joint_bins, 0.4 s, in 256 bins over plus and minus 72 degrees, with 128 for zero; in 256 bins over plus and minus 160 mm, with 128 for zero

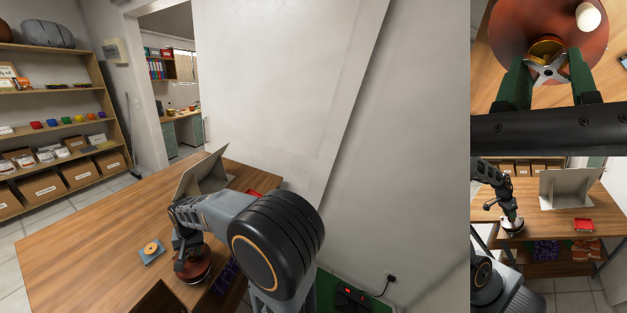R joints -19 5 121 0 53 -148, 415 115 960, -1 0 -100, 22 97 0, 40. Torso joints 451. Base. Camera 46 126 1512, 80 -39 -46, -44 -90 1

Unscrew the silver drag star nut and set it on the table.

128 128 128 128 128 127 166 128 128 128 128
